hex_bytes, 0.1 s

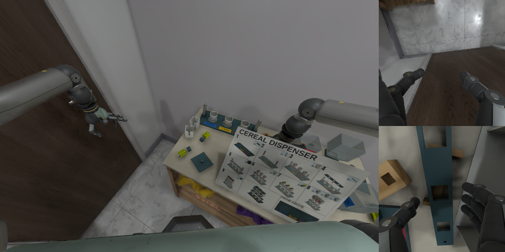R 422 596 332, 0 100 0, -27 0 -96, 74, tips 0 -49 146, 23 43 147, 0 43 147, -23 42 147. L -451 533 445, 0 100 0, -63 0 -78, 60, tips 0 40 145, 23 -103 129, 0 -38 147, -23 -102 129. Base. Head -3 48. Camera 658, 0 75 67, 100 0 0

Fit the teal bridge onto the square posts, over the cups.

80080080080080080071B800813806800800800800800800800800800800800800800800800836800800800800800800800800800800800800800800800800800
